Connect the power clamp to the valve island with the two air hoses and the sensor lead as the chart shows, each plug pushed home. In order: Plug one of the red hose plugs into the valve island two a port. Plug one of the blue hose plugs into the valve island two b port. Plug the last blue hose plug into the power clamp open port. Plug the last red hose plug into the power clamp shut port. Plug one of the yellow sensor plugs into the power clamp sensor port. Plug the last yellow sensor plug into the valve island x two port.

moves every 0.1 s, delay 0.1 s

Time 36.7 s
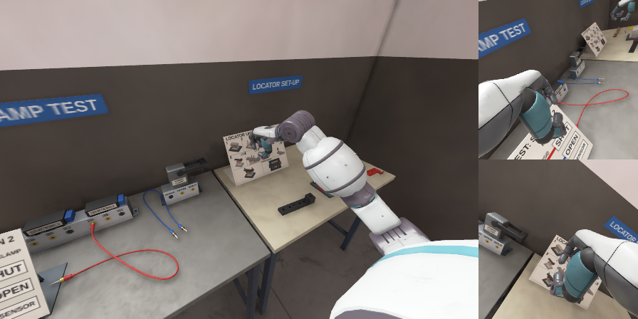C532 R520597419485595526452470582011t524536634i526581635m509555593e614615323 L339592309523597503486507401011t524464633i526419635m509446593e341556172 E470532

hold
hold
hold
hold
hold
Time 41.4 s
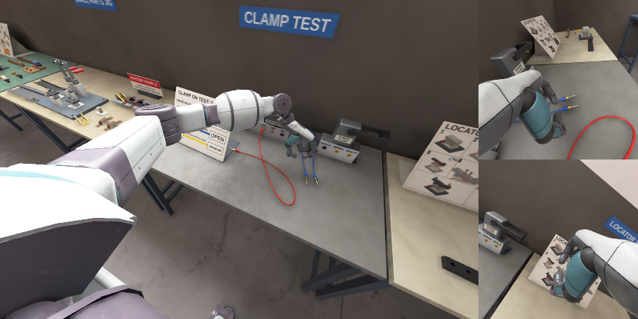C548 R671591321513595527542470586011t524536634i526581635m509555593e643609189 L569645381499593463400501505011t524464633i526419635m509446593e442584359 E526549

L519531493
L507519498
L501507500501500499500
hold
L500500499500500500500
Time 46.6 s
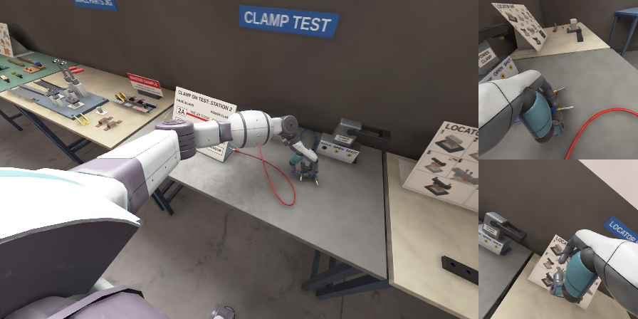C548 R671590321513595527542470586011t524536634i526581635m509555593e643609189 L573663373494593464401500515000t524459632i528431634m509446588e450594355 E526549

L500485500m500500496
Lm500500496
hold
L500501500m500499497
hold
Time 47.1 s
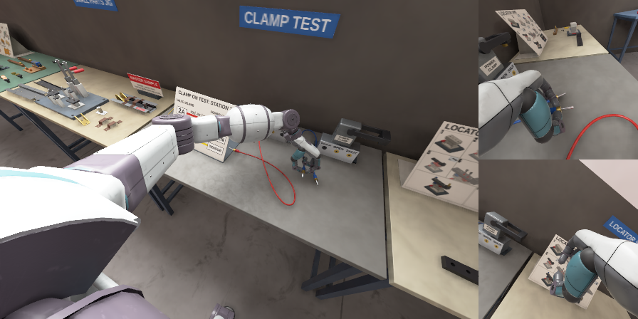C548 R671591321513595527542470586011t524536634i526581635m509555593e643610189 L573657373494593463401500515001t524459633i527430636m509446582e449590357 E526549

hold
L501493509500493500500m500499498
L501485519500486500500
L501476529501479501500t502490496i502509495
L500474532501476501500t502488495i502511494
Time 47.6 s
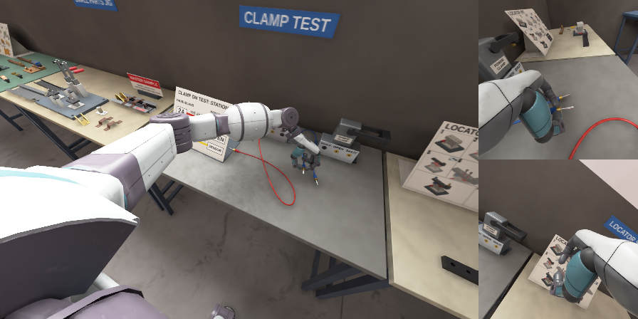C548 R671591321513595527542470586011t524536634i526581635m509555593e643609189 L573654377498593463400500506002t524459633i527430636m509444579e446588357 E526549

L499475533501473501500t503487494i503512493e479479507
L497479530501473501500t503485493i503514492e478479506
L495483528501473500500t503483492i503516491e478480505
L492486526501473500500t503482491i501517490
L490491523501472501500
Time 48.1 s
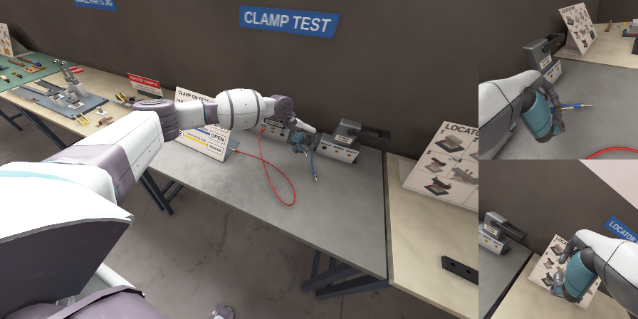C548 R671591321513595527542470586011t524536634i526581635m509555593e643609189 L573643393512593466408497461001t524459633i529431635m509444578e437579360 E526549

L488493521501472502500
L487495520501473501500
L487496519501473501500
L487498519500473502500
L487498519500472502500
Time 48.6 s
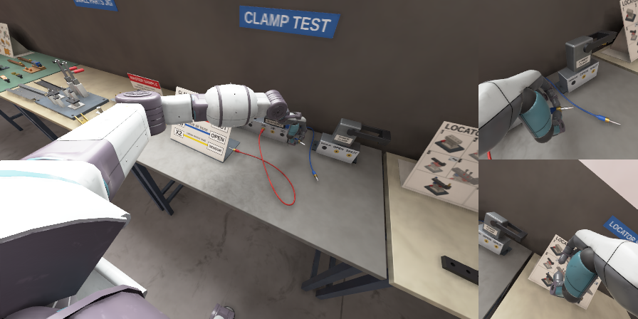C548 R671591321513595527542470586011t524536634i526581635m509555593e643610189 L568639404524594476437496422001t524459633i529431635m509444578e428574361 E526549

L487500518500472502500e498502499
L486501517500473502500e501502500
L486500517500473502500e504503500
L485501517500472502500e507505500
L486502516500472502500e510505500
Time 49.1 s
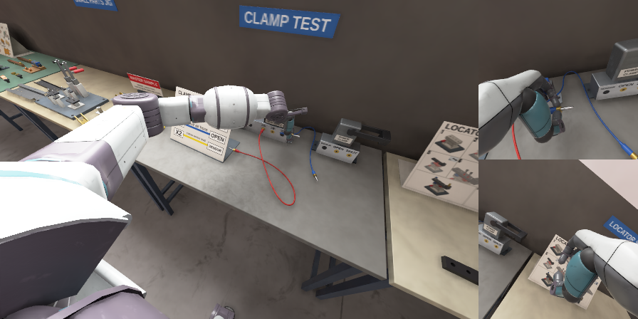C548 R671591321513595527542470586011t524536634i526581635m509555593e643609189 L561638414531594488481494402000t524459633i529431635m509444578e427575360 E526549

L486503514499473502500t505481491e513505501
L486503513499473503500e515505501
L485504513499472503500e517506501
L485505511499472502500e518506500
L484507509499472502500e519506500
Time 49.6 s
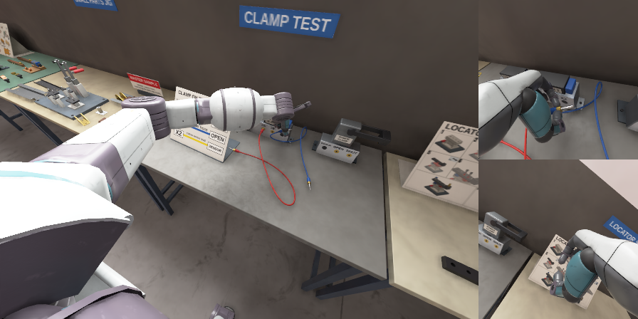C548 R671591321513595527542470586011t524536634i526581635m509555593e643609189 L553639422532595502529492405000t524459633i529431635m509444578e433578360 E526549

L484509507499472502500
L484511504498473502500
L483514499498473502500
L482517494498473502500e516512497
L480523489498472502500e515515495
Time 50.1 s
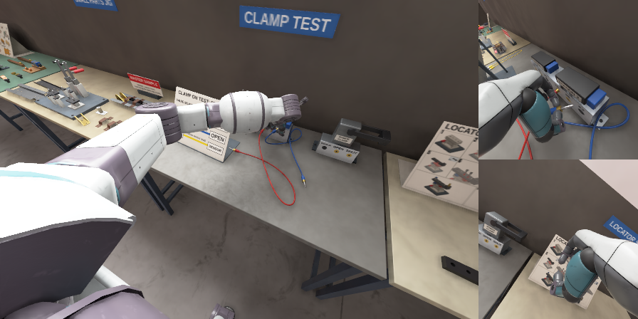C548 R671591321513595527542470586011t524536634i526581635m509555593e643609189 L544643426528595515570491429000t525458633i529431635m509444578e440582359 E526549

L482526489498473501500e514517494
L489528496499480501500
L496529503499488501500
L501519504499495501500t504483492i502515491
Lt503487494i501512493m500499499
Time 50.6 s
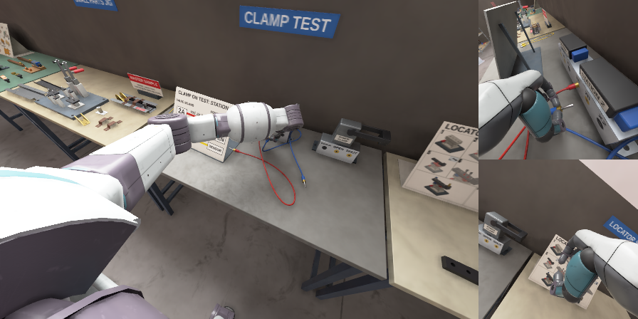C548 R671591321513595527542470586011t524536634i526581635m509555593e643609189 L537655423520595522592490461000t525458633i529431636m509444578e447590357 E526549

Lt502491496i501508496
Lt499491496i502509495
Lt499491497i502510495m500500501
hold
hold
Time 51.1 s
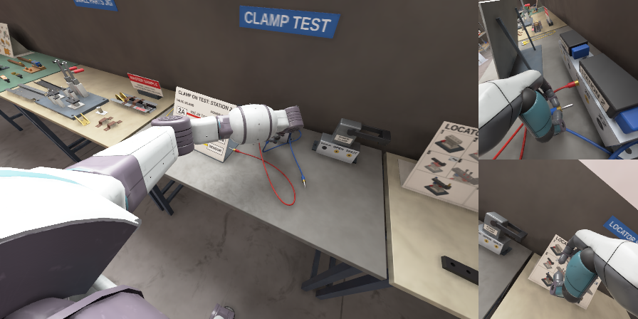C548 R671591321513595527542470586011t524536634i526581635m509555593e643609189 L537657424519596522592490463001t525458633i527430636m509443578e448591356 E526549

hold
hold
hold
L501499510
L503499518
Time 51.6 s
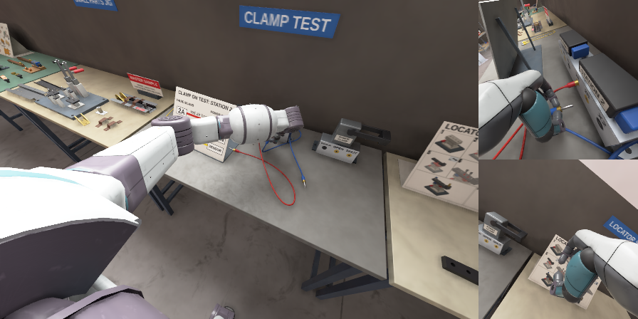C548 R671591321513595527542470586011t524536634i526581635m509555593e643609189 L537657424519596522592490463001t525459633i527430636m509443578e448591356 E526549

L505499519
L506501513t501489496i502511494m500501500
L505500509t501490496
L504499507
L503499506
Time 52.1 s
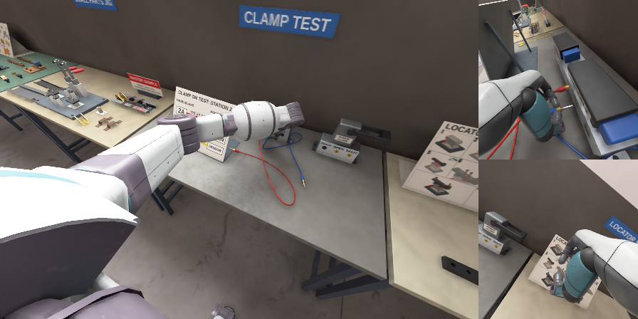C548 R671591321513595527542470586011t524536634i526581635m509555593e643609189 L539657431519596521592490463001t524458633i527430636m509444578e453590357 E526549

L502500505
hold
L501500501
hold
hold
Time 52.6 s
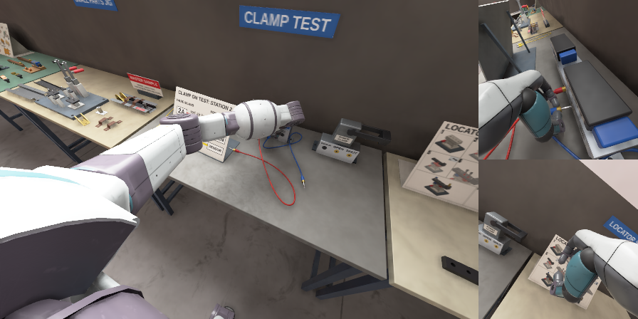C548 R671591321513595527542470586011t524536634i526581635m509555593e643609189 L540657433519596522592490463001t524458633i527430636m509444578e455590357 E526549

hold
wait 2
L504500502e505496501
L507500504
L507499506
L505501505t501489495i503513493
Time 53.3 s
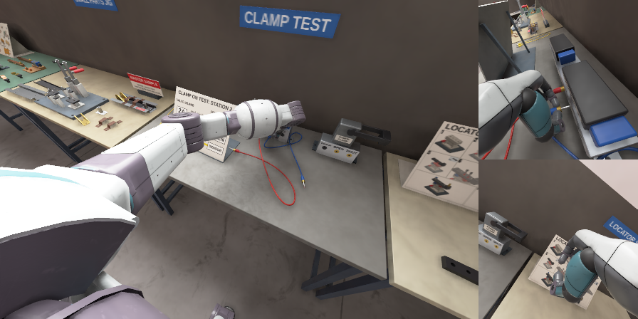C548 R671590321513595527542470586011t524536634i526581635m509555593e643609189 L542657434519596522592490463000t525458633i527430636m509444578e457589357 E526549

L504500506t501487495i503514492
L504500506t502486494i503516491
L504501505t502484492i502518489
Lt503482491i504519488
L502501501i504520488
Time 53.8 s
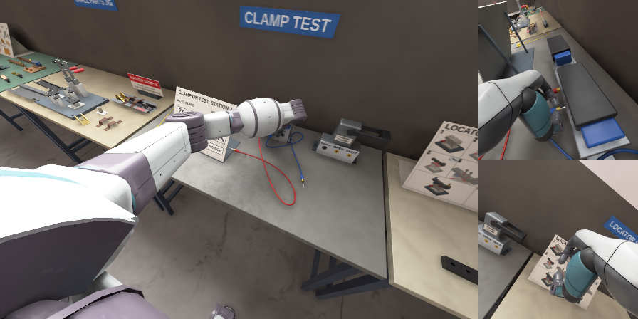C548 R671591321513595527542470586011t524536634i526581635m509555593e643609189 L543657436519596522592490463000t523457633i527430636m509444578e460588357 E526549

hold
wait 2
L501501501t503486493i503515491
L500501499t501495498i501506497
L496501493t500501500i501500500
L493502486i501500500
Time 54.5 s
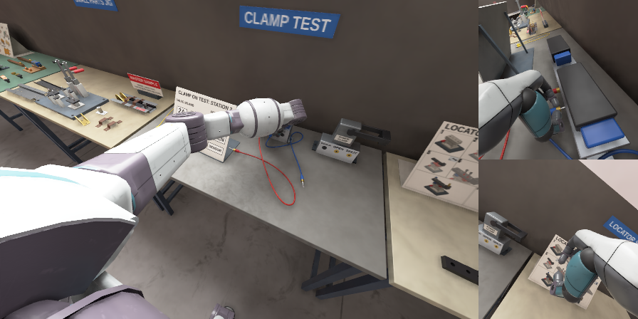C548 R671591321513595527542470586011t524536634i526581635m509555593e643609189 L543657436520596522592490463000t524458633i527430636m509444578e459588357 E526549

L492504481t499501500i500500499
L493505482i500500499
L496503489t500503499i500498499
L499502496t500507501i499492499m500501504
Lt500506500i498491499m500500507
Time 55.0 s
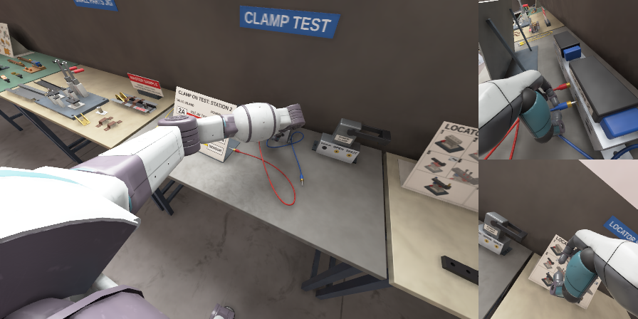C548 R671591321513595527542470586011t524536634i526581635m509555593e643610189 L540658429520596522592490462005t523461633i528427636m509444579e454591357 E526549

Lt500503500m500500507
Lt501499500i499496500m500500508
Lm500500507
Lm500501505
hold
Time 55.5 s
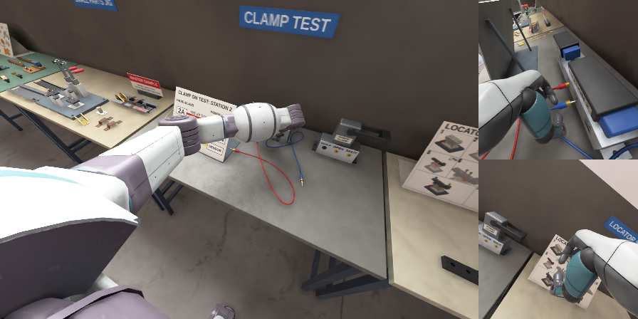C548 R671591321513595527542470586011t524536634i526581635m509555593e643609189 L540658429519596522592490462011t524464633i526419635m509445591e454591356 E526549

L499500500m500500501
Lt500497500i500503501m500500501
Lt500496500i500504501
Li501505500
Lt500497500i501505500
Li501505500
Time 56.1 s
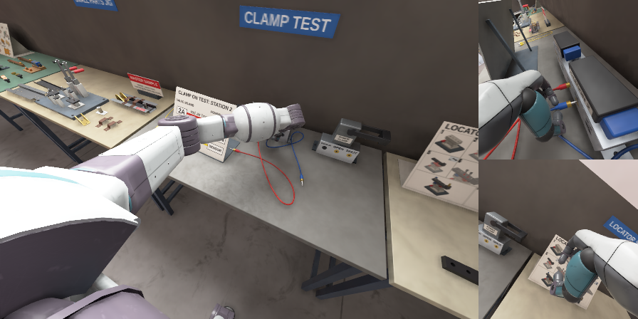C548 R671591321513595527542470586011t524536634i526581635m509555593e643609189 L540658429519596522592490462005t524460634i527424636m509446593e453591356 E526549

Lt500497500i500505500
Lt500497500i500505500
Lt500496500i500500499
Lt500496500
Lt500497498i501505498m500500499
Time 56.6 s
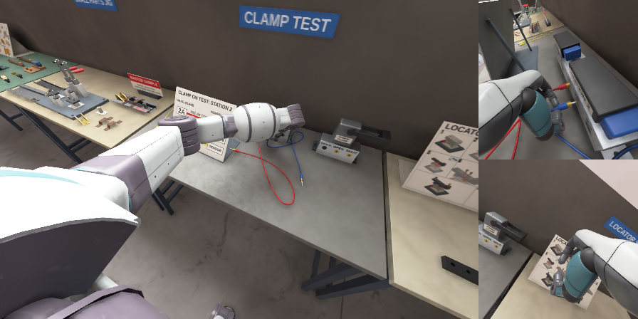C548 R671591321513595527542470586011t524536634i526581635m509555593e643609189 L540658429519596522592490463000t524456634i527429635m509446593e453591356 E526549

Lt501494496i502510496m500500496
Lt501494496i502510496
Lt501493496i502509496m500500496
Lt501491495i502510495m500500496
L501499502t501489494i502512494m500500496
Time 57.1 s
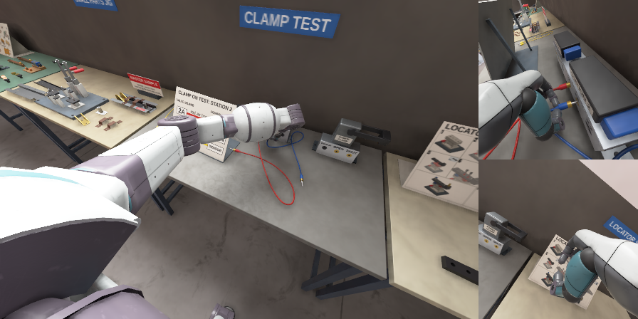C548 R671591321513595527542470586011t524536634i526581635m509555593e643609189 L540658429519596522592490463000t525455633i528432635m509446588e453591356 E526549

L503498504t501487494i502514493m500500496e504495502
L504497506t501485493i501515492m500500496
L505497507t502483491i503517490m500500496
L505498508t503482490i504518489m500500496
L506497510m500499497
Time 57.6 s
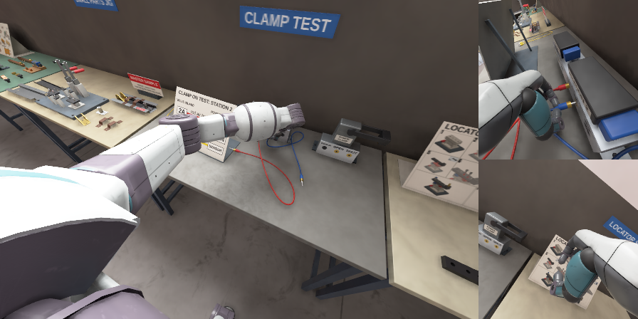C548 R671590321513595527542470586011t524536634i526581635m509555593e643609189 L540658430519596522592490463000t524454633i528432635m509446581e455590357 E526549

L506498511
L507498512m500499499
L508498513
L509498514
L507497512
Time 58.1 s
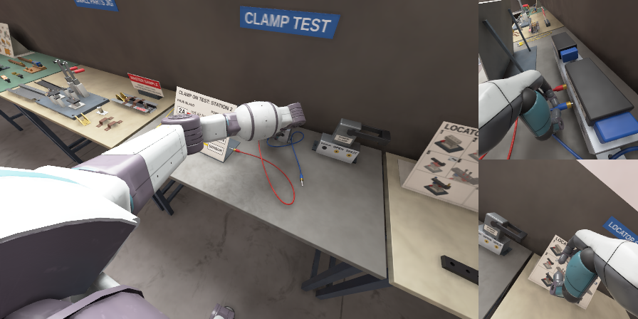C548 R671590321513595527542470586011t524536634i526581635m509555593e644609190 L541658433519596522592490463000t524454632i527432635m509444579e457590357 E526549

L506497509
L505497508
hold
hold
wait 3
L502499503t503485492i503516491m500500501
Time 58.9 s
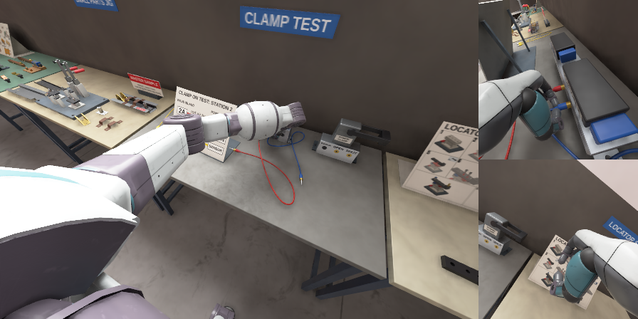C548 R671590321513595527542470586011t524536634i526581635m509555593e644609190 L542658434519596522592490463000t524454632i527432635m509444579e458590357 E526549

L500500499t501495497i501505496m500501506
L499500498t501506500i499493499m500501511
L499497497t500510501i498488500m500499509
L497489494t500511501i498488501m500500504
L495481492t500506501i499493501m500500504e489492505
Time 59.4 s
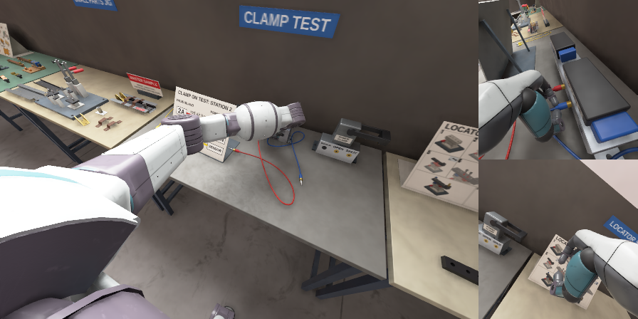C548 R671591321513595527542470586011t524536634i526581635m509555593e643610189 L541658432519596522592490463003t524459632i527425634m509445589e456590356 E526549

L492474488t500501500i500499500e484490506
L490473485e482491505
L494481489
hold
hold
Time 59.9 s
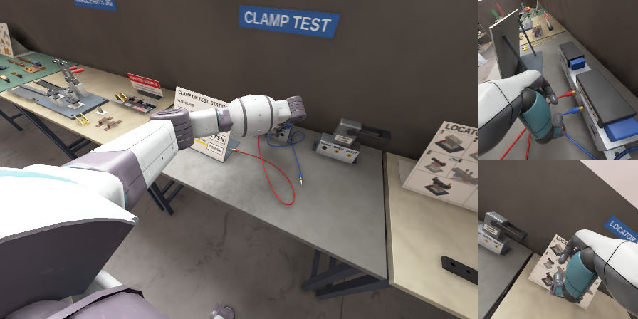C548 R671591321513595527542470586011t524536634i526581635m509555593e643610189 L538647426520595523592490462011t524464633i526419635m509445592e448586358 E526549

hold
hold
hold
L499498500
hold
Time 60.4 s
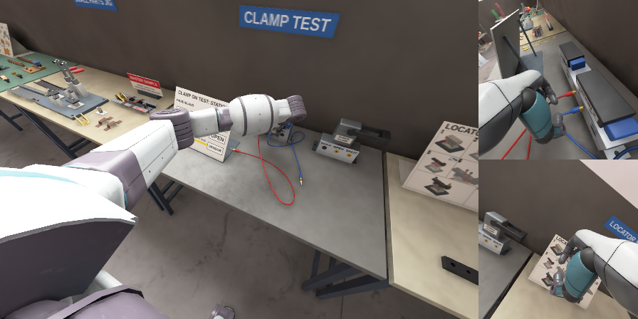C548 R671591321513595527542470586011t524536634i526581635m509555593e643609189 L538647426519596522592490463011t524464633i526419635m509445592e448586358 E526549

hold
hold
L502492497500505500500
L504485493501511500500
L507485488501520500500
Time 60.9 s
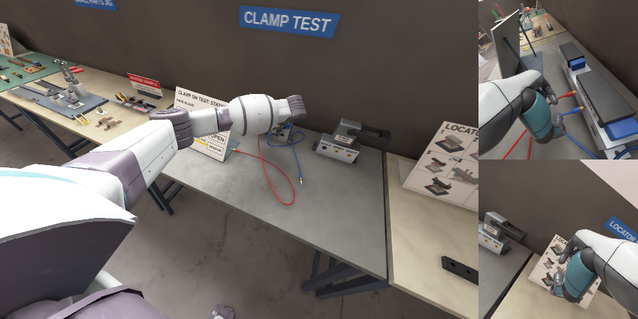C548 R671591321513595527542470586011t524536634i526581635m509555593e643609189 L538646426520596521591490461011t524464633i526419635m509445592e448586358 E526549

L509493484501527500500e475491502
L511499482501531500500e472492501
L512500482501532500500e471493500
L512502481501532499500e472495498
L512502481501532499500e472494498
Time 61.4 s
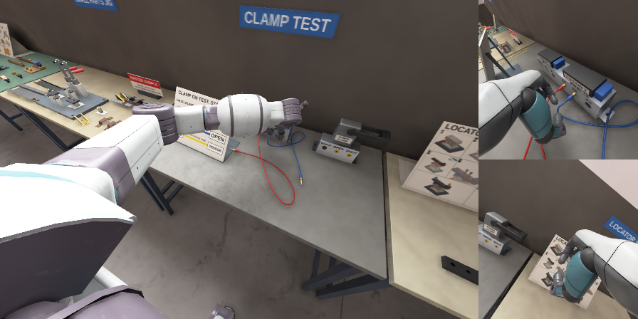C548 R671591321513595527542470586011t524536634i526581635m509555593e643610189 L543643418526596513565492424011t524464633i526419635m509445592e436582359 E526549

L512502481501532498500e473493497
L512503481501532498500e475495497
L512502482501532498500e477495497
L513503482500533498500e479494497
L513503482500533497500e482493498
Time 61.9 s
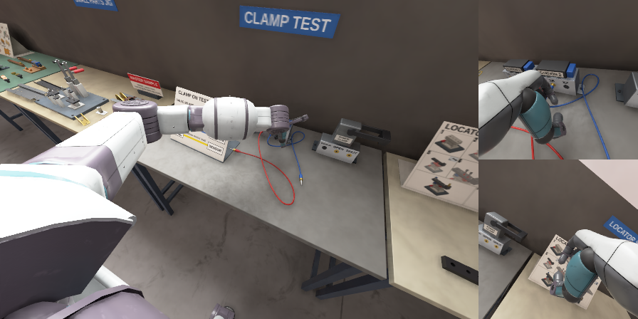C548 R671591321513595527542470586011t524536634i526581635m509555593e643610189 L550644408530595499514494401011t524464633i526419635m509445592e424579358 E526549

L513502482500532497500e486492499
L513504482500532497500e490493500
L514502483500532497500e495491501
L514503483500532497500e499490503
L513503483500532497500
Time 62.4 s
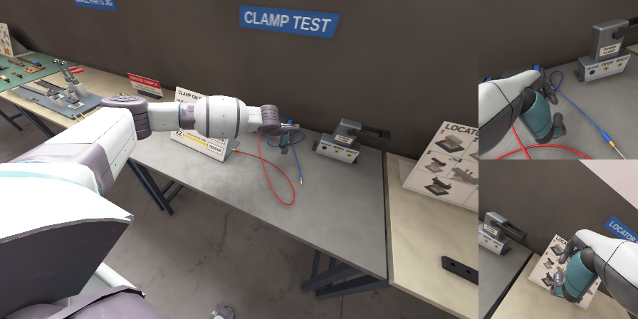C548 R671591321513595527542470586011t524536634i526581635m509555593e643609189 L557646398527595483458495409011t524464633i526419635m509445592e419575358 E526549

L513504483499532497500
L514503484499532497500
L515503484499531498500
L515505483499531498500
L515505482498531498500
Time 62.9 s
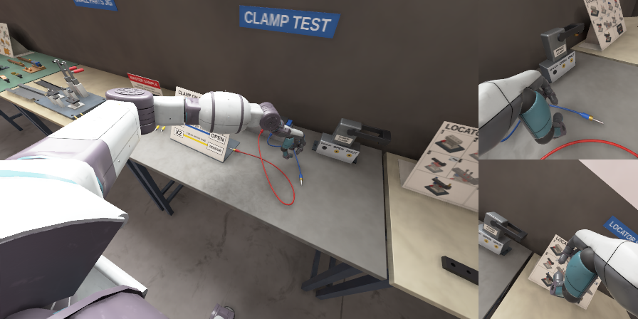C548 R671590321513595527542470586011t524536634i526581635m509555593e643609189 L563647388516594470416497446011t524464633i526419635m509445592e424572360 E526549

L515506482498531498500
L516507482498531498500
L515510482498531499500
L513515485498525499500
L509520489499517500500e529511497
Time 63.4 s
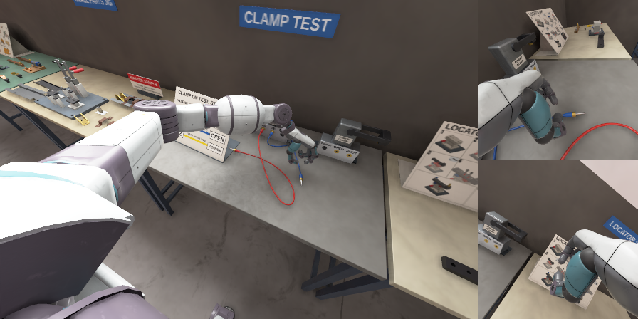C548 R671591321513595527542470586011t524536634i526581635m509555593e643609189 L570651379500593464400500498011t524464633i526419635m509445592e441581360 E526549

L504516495e517506498
L501506499500503500500e507501499
hold
hold
L500501499
